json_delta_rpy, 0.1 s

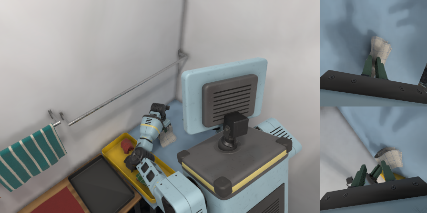R 501 -139 132, 74 40 -55, -64 15 -75, 41. L 564 -22 75, -7 -22 -97, -97 -21 11, 10. Base. Camera -122 456 1099, 60 -39 -70, -52 -85 2

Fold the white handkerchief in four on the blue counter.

{"left": {"position": {"x": -3.6, "y": 1.1, "z": 9.5}, "rotation": {"roll": -0.2, "pitch": 0.2, "yaw": 0.0}, "grip": 0.06}}
